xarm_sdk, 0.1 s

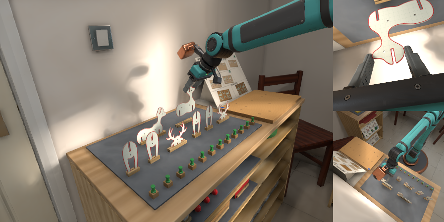R 733 95 165, 61 17 -78, -26 97 2, 56. Base. Camera 47 574 377, 83 -43 -35, -48 -88 -6
arm.set_servo_cartesian([733.3, 95.1, 164.9, 178.9, 39.0, -165.9])
arm.set_gripper_position(435)
base.move(0.0, 0.0, 0.0)

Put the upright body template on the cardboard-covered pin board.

arm.set_servo_cartesian([726.8, 39.9, 192.5, 179.2, 32.2, -165.7])
arm.set_gripper_position(396)
base.move(0.2, -0.1, 0.0)
